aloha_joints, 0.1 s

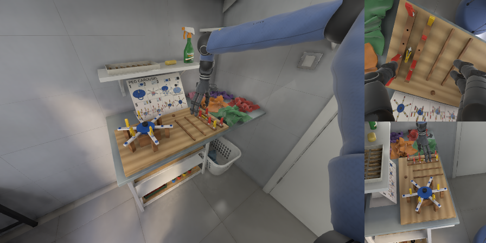R joints 127 35 -124 96 -74 30 15, 804 -256 135, -2 4 -100, -66 75 4, 134, tips 0 -79 177, 15 78 179, -15 76 179. Torso joints 483. Base. Head -10 35. Camera 142 -20 516, 81 -14 -58, -17 -99 0
[2.220, 0.612, -2.171, 1.677, -1.298, 0.524, 0.257, 0.88, 0.000, -0.079, 0.177, 0.015, 0.078, 0.179, -0.015, 0.076, 0.179, 0.483, 0.000, 0.000, 0.000, -0.171, 0.610]

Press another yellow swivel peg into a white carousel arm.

[2.181, 0.641, -2.118, 1.685, -1.292, 0.501, 0.602, 1.00, 0.000, -0.088, 0.177, 0.015, 0.090, 0.178, -0.015, 0.087, 0.179, 0.484, 0.000, 0.000, 0.000, -0.169, 0.611]
